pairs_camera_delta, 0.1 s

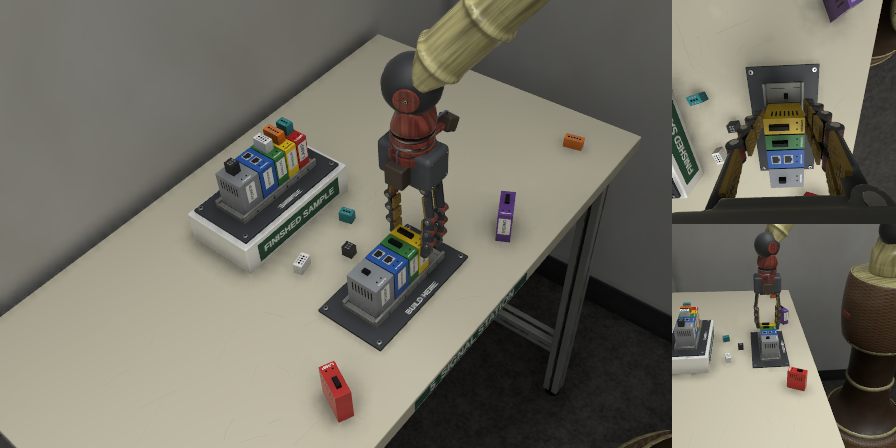R 120 11 1202, 8 69 72, 76 43 -49, 55. Camera 1842, -8 -69 -72

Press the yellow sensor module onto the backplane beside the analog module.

position x=-1 y=+1 z=+1 rotation rx=+0.0 ry=+0.1 rz=-0.1 grip=+14
